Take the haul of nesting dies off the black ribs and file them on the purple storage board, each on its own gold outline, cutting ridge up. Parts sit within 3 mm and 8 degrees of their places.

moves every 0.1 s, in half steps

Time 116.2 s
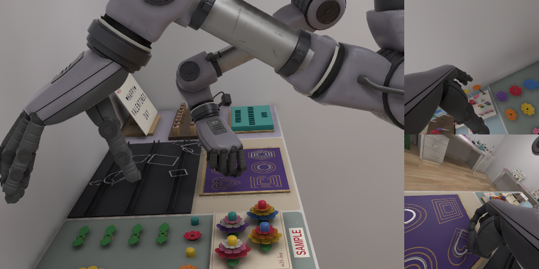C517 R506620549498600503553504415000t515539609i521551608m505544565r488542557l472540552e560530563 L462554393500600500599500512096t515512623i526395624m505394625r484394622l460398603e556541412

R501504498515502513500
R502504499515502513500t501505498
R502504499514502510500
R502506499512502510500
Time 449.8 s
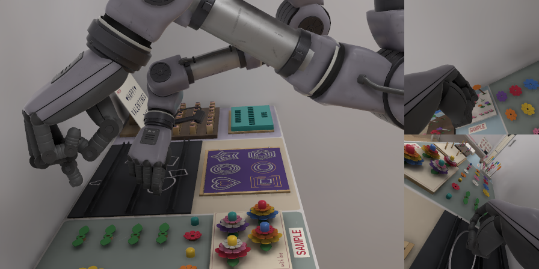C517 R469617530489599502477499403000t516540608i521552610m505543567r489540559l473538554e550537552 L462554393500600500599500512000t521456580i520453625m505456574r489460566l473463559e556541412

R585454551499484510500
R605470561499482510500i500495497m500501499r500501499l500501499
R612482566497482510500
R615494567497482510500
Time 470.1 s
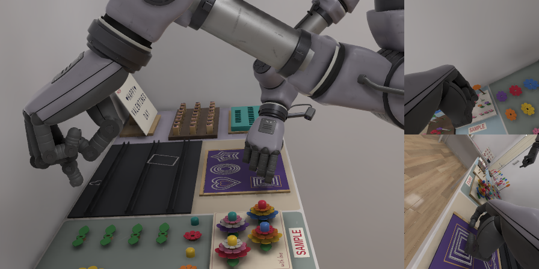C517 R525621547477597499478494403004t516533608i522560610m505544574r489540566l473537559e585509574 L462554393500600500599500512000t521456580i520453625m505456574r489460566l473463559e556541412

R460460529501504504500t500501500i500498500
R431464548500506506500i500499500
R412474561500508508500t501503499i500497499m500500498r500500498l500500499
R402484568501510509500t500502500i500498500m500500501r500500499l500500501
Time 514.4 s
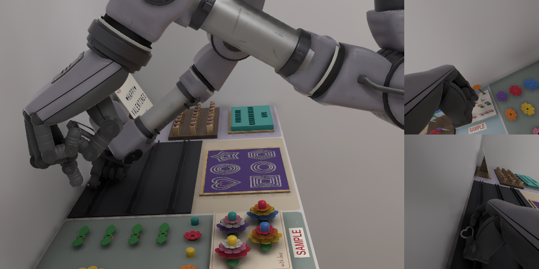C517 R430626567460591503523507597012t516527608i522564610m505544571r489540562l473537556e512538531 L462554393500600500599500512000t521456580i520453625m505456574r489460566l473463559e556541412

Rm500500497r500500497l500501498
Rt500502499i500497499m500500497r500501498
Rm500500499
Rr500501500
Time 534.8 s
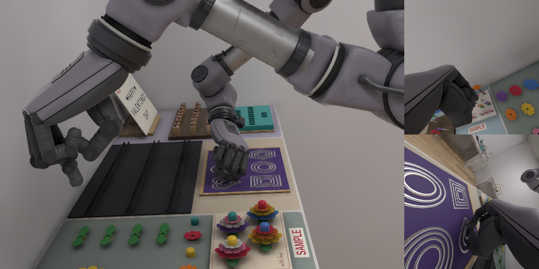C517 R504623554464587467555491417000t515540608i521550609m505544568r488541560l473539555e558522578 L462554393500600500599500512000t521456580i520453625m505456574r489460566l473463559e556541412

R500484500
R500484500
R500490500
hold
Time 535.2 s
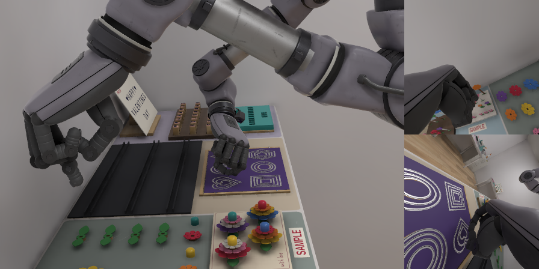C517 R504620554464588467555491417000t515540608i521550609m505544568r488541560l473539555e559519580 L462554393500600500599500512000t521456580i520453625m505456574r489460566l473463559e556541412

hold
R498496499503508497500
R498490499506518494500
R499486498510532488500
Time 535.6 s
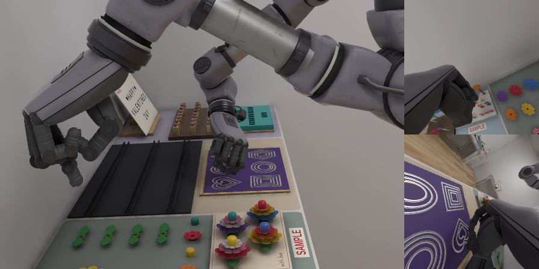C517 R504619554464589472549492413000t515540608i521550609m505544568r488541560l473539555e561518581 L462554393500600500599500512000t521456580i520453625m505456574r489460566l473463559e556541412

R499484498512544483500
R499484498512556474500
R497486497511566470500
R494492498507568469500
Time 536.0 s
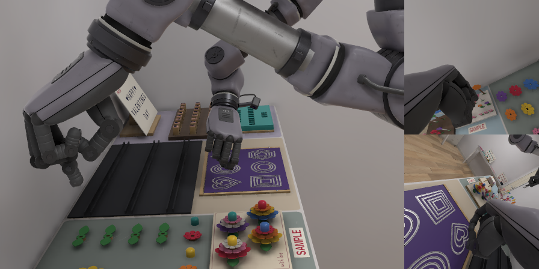C517 R504616554475597493509495400000t515540608i521550609m505544568r488541560l473539555e568513583 L462554393500600500599500512000t521456580i520453625m505456574r489460566l473463559e556541412

R494496498504568468500
R492498500501562471500
R495500503496548478500
R497502503496534484500
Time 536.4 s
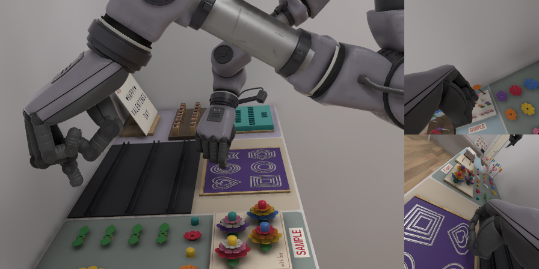C517 R503616555495600501464499407000t515540608i521550609m505544568r488541560l473539555e571513581 L462554393500600500599500512000t521456580i520453625m505456574r489460566l473463559e556541412

R498502501499522489500
R498500499499510496500
hold
R499500502500500500500
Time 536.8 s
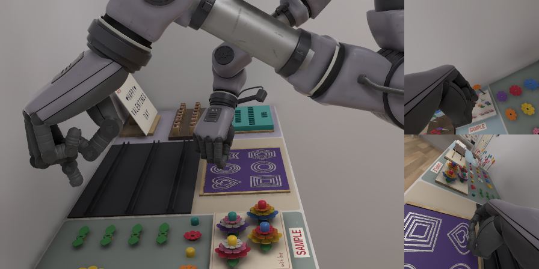C517 R503616555500600500455500411000t515540608i521550609m505544568r488541560l473539555e571513581 L462554393500600500599500512000t521456580i520453625m505456574r489460566l473463559e556541412

hold
Ri500499500
Rt500498504i500504505
Rt500487512i502522516m500500502r500500501
Rt497467517i503543517m500500504r500499503l500500502
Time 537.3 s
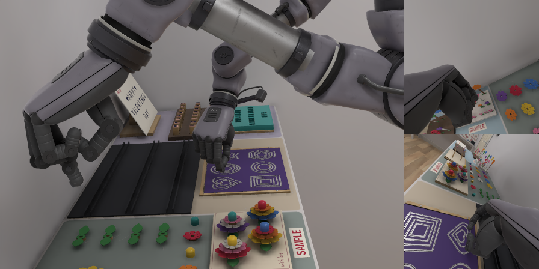C517 R503616555500600500455500411008t515531617i522565622m505544569r488541561l473539555e571513581 L462554393500600500599500512000t521456580i520453625m505456574r489460566l473463559e556541412

Rt500456511i504546508m500500505r500499505l500499503
Rt502466503m500500504r500499505l500499504
Rt502480498i501513497
hold
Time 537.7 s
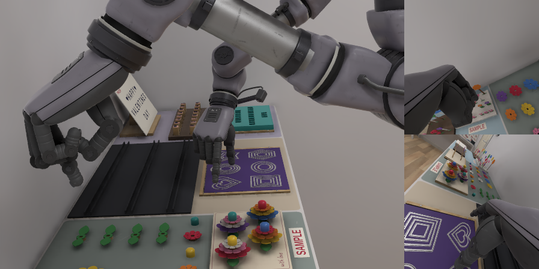C517 R503616555500600500455500411069t515490624i526604625m505544574r489540566l473538559e571513581 L462554393500600500599500512000t521456580i520453625m505456574r489460566l473463559e556541412

hold
Rt500503501i500498501
Rt500507501i499494501
Rt500510501i499491501
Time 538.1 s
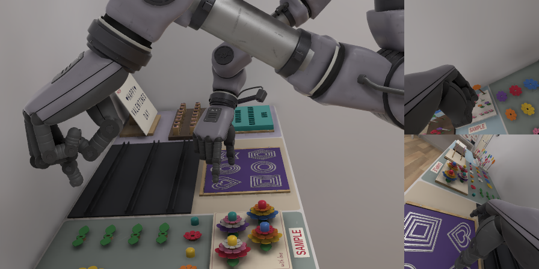C517 R503616555500600500455500411063t515494624i525600626m505544574r489540566l473538559e571513581 L462554393500600500599500512000t521456580i520453625m505456574r489460566l473463559e556541412

Rt500510500i499491500
Rt500510500i499491500
Rt500510500i499491500
Rt500506500i500496500
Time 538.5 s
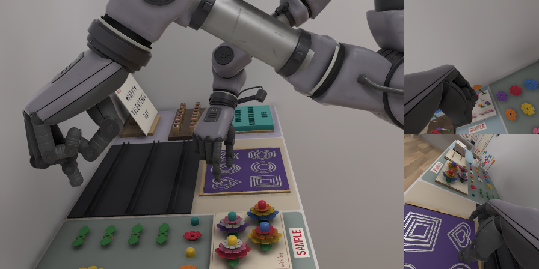C517 R503616555500600500455500411044t515507625i524588626m505544574r489540566l473538559e571513581 L462554393500600500599500512000t521456580i520453625m505456574r489460566l473463559e556541412

Rt500504500i500496500
Rt500501500i500499500
Rt500509500i499491500m500500499r500500499l500500499
Rt500499500i500499500m500500501r500500499l500500501
Rt500501500i500498500m500500501
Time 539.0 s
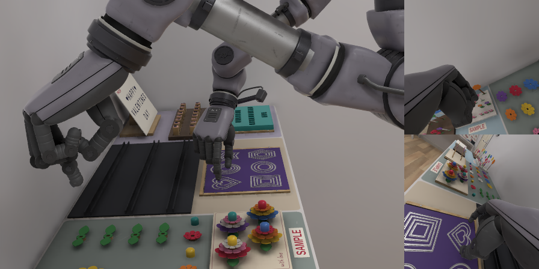C517 R503616555500600500455500411037t515511625i524583626m505544574r489540565l473538559e571513581 L462554393500600500599500512000t521456580i520453625m505456574r489460566l473463559e556541412

Rt500498500i500499500r500500501l500500501
R500502500t500502500i500496500r500500501
R500506500t500504500i500495500
Rt499508500i499493500
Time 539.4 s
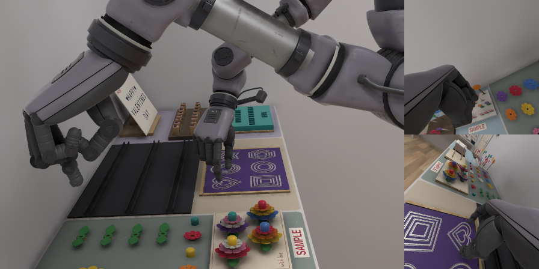C517 R503617555500600500455500411032t515513625i523578626m505544575r489540566l473538560e571514580 L462554393500600500599500512000t521456580i520453625m505456574r489460566l473463559e556541412

Rt500510500i499491500
R502500501t500510500i499489500
Rt500510500i499489500
Rt500510500i499494500
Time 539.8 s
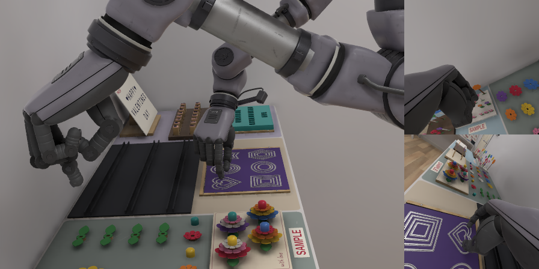C517 R503617555500600500455500411013t515526625i522565626m505544575r489540566l473538560e571514580 L462554393500600500599500512000t521456580i520453625m505456574r489460566l473463559e556541412

Rt500504500i500495500
Rt500504500
Rt500505499i499492498m500500499r500500499l500500499
Rt500502500i500499500r500500499
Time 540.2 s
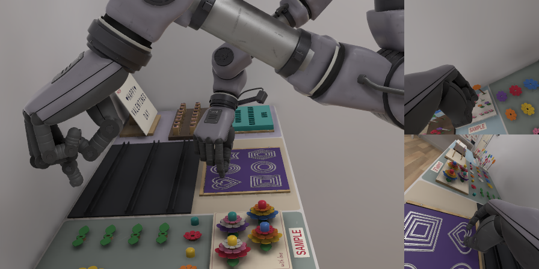C517 R503617555500600500455500411004t515532624i521559625m505544574r489540566l473538559e571514580 L462554393500600500599500512000t521456580i520453625m505456574r489460566l473463559e556541412

Ri500501500r500501500
Rt500499500r500500501
R500502500m500500501
hold
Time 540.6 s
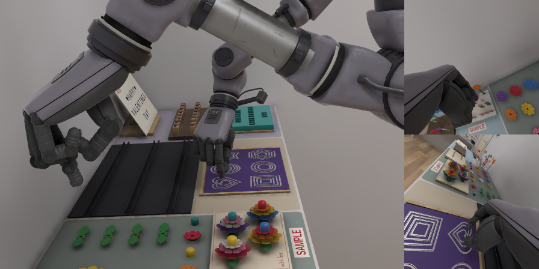C517 R503617555500600500455500411006t515532624i522561626m505544574r489540567l473538559e571514580 L462554393500600500599500512000t521456580i520453625m505456574r489460566l473463559e556541412

hold
hold
R500502500
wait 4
R500502500
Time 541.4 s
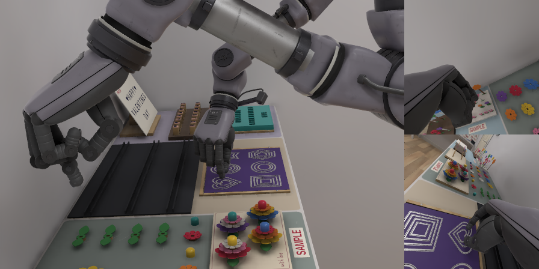C517 R503617555500600500455500411006t515531624i522561626m505544575r489540567l473538559e571514580 L462554393500600500599500512000t521456580i520453625m505456574r489460566l473463559e556541412

hold
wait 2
R500502500
hold
hold
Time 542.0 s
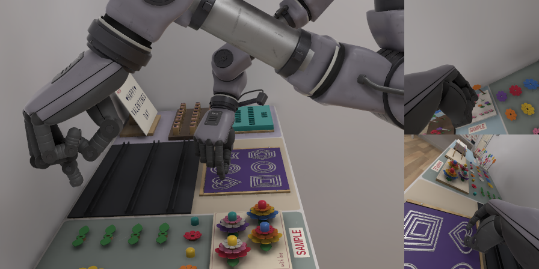C517 R503618555500600500455500411006t515531624i522561626m505544575r489540567l473538559e571515579 L462554393500600500599500512000t521456580i520453625m505456574r489460566l473463559e556541412

hold
hold
R500502500
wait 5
R500508500498500499500
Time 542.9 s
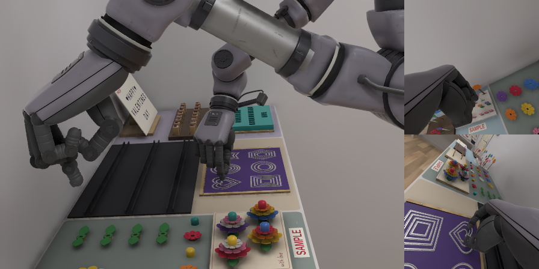C517 R503618555500600500455500411006t515531624i522561626m505544575r489540567l473538559e571515579 L462554393500600500599500512000t521456580i520453625m505456574r489460566l473463559e556541412

R500514500496498499500
R500512500
R500510500
R500510500
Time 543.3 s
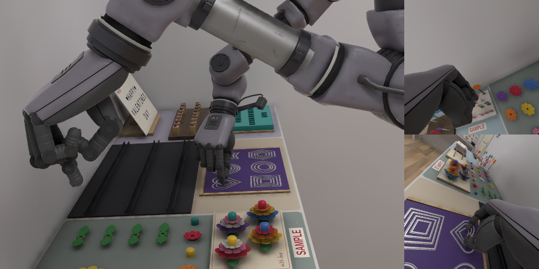C517 R503621555500600498456499410006t515531624i522561626m505544575r489540567l473538559e569517578 L462554393500600500599500512000t521456580i520453625m505456574r489460566l473463559e556541412

R500508500
hold
R501506498
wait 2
R501504498502500501500
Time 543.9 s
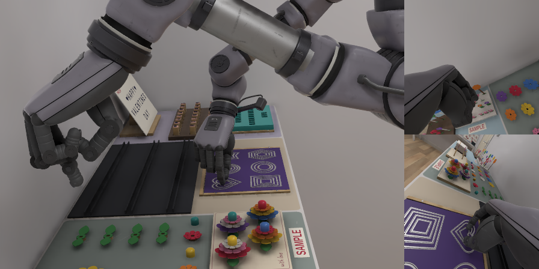C517 R503621555501600499456499410006t515532624i522561626m505544575r489540567l473538559e569517578 L462554393500600500599500512000t521456580i520453625m505456574r489460566l473463559e556541412

hold
R501504498502496501500
R500504500502492501500i500501500
R500504500500492500500
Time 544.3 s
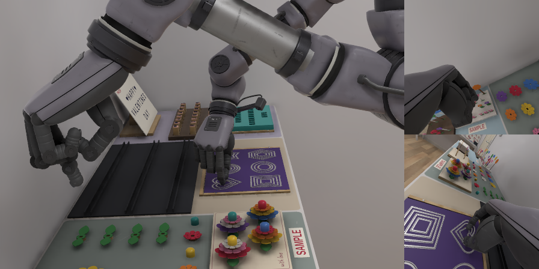C517 R503621555500600500458500409006t515531624i522560625m505544575r489540567l473538559e569518577 L462554393500600500599500512000t521456580i520453625m505456574r489460566l473463559e556541412

R500502500500492500500
R500502500500490500500t499500501
R501502498500490500500
hold
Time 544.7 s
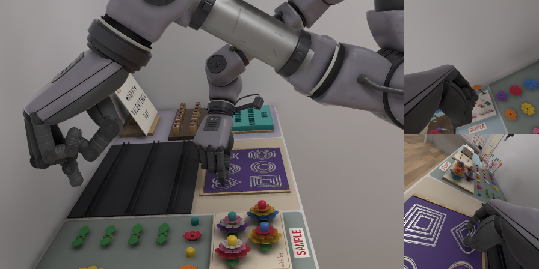C517 R503621555501600500465500406005t515532625i522561625m505544575r489540567l473538559e568518577 L462554393500600500599500512000t521456580i520453625m505456574r489460566l473463559e556541412

R500504500
hold
Rt499499500
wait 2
R500500500
R500494500t498498499
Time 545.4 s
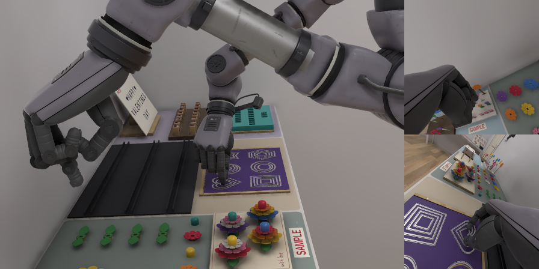C517 R503621555501600500465501406006t515532625i522562625m505544575r489540567l473538559e568518577 L462554393500600500599500512000t521456580i520453625m505456574r489460566l473463559e556541412

R500486500
R502478501t500500499
R504468499502510499500t501501500
R507462498505522497500
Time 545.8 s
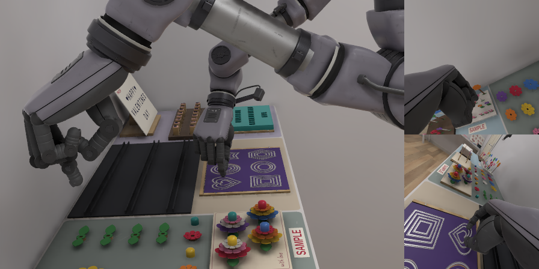C517 R504615555502600502460502408006t514531624i522562625m505544575r489540567l473538559e570514580 L462554393500600500599500512000t521456580i520453625m505456574r489460566l473463559e556541412

R515466498510540495500
R524472497513558491500
R531482493514572490500
R535490494515578486500
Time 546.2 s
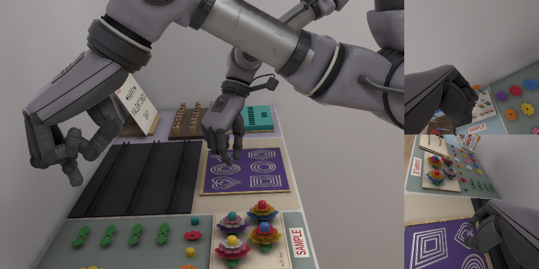C517 R509609554512599508424514436006t515532624i522562625m505544575r489540567l473538559e583509575 L462554393500600500599500512000t521456580i520453625m505456574r489460566l473463559e556541412

R539496495514580483500
R542500498512582481500
R542504498510574482500
R540506500507562483500
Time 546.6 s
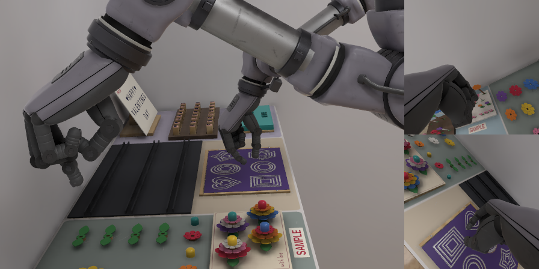C517 R519609554529596503405529488006t515532624i522562625m505544575r489540567l473538559e594510559 L462554393500600500599500512000t521456580i520453625m505456574r489460566l473463559e556541412

R534506500504544487500
R523504501500528492500
R511502499
R502502499500504500500
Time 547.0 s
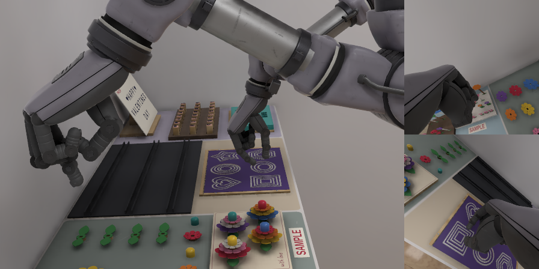C517 R523610553534594498406534505006t515532624i522562625m505544575r489540567l473538559e596510554 L462554393500600500599500512000t521456580i520453625m505456574r489460566l473463559e556541412

hold
R500500500
hold
Rt514505500i501513502m500500505r500500501
Rt538521492i504542498m500511531r500501518l500499507
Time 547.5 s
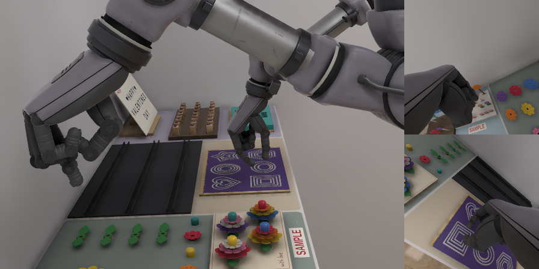C517 R523610553534594498406534506007t524534624i523570627m505543579r489540568l473537559e597510554 L462554393500600500599500512000t521456580i520453625m505456574r489460566l473463559e556541412

Rt548539477i506559487m500554550r499523546l499509530
Rt534551463i507561473m500598526r494574546l491546543
Rt502552459i504536478m500594492r491599510l485575523
Rt488534473i502516487m500554476r493576483l486568497
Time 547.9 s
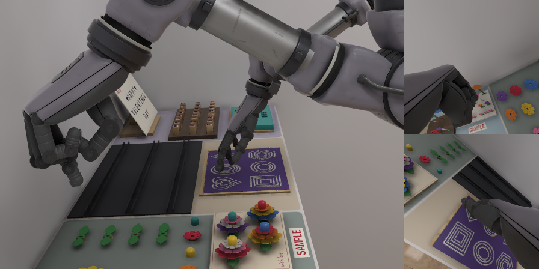C517 R523610553534594498406534506031t566595581i530637603m505644611r482626612l461597602e597510554 L462554393500600500599500512000t521456580i520453625m505456574r489460566l473463559e556541412

Rt487516488i501507493
Rt494505497i501505495m500504495r499509491l498511492
Rr500503497l498507493
R502506499504502501500
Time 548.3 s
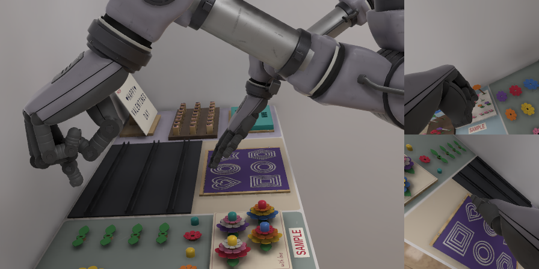C517 R523610553534594498406534506029t556604575i530643598m505653602r480644598l456620587e597510554 L462554393500600500599500512000t521456580i520453625m505456574r489460566l473463559e556541412

R506512495507506504500
R510518488510512509500t501500500
R514524488515516513500
R517530486518518516500t499500500
